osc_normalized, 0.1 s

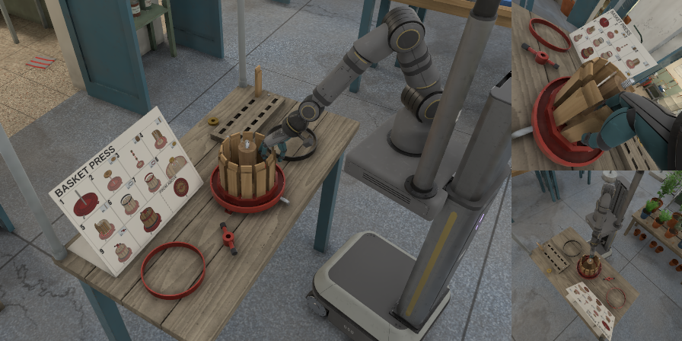R 342 325 134, 0 -2 -100, 75 66 -1, 26, tips 13 20 105, 18 59 106, 3 59 105. Base. Camera -333 1114 1108, 49 -52 -70, -73 -69 0

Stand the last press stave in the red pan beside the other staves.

[0.004, 0.000, 0.132, 0.009, -0.001, 0.000, 0.31, -0.001, -0.005, -0.006, -0.006, 0.006, -0.006, 0.000, 0.006, 0.000, 0.000, 0.000, 0.000]
